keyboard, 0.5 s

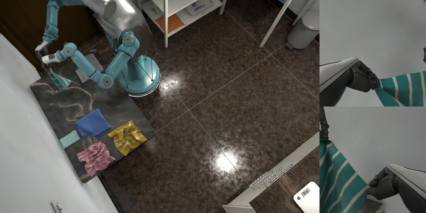R -858 1433 924, 9 69 -71, -79 -39 -48, 0, tips 15 42 124, 22 49 125, 4 46 125. L -745 1290 781, -47 87 -18, 81 50 30, 0, tips 15 -47 123, 22 -51 126, 4 -43 124. Base. Camera 2409, -3 93 37, 100 3 0

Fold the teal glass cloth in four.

R> d9 r45 w11 i11 q2 j14 L> d24 f21 s20 e9 thumb 0 0 1 middle 0 -1 1
